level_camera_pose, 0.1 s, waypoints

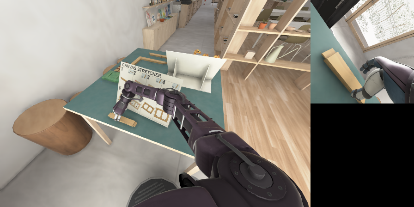R -215 530 375, -34 93 14, -38 0 -92, 52, tips 13 7 105, 20 72 106, 5 72 105, -8 34 55, -18 32 50. Base. Head -24 48. Camera 1383, 0 75 67, 100 0 0
R446633344466593514462500408052t500500500i500500500m500500500r500500500l500500500 B500500500 E500500

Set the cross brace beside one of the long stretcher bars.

R446639344467593514461500408052i500501500m500500499 E501500
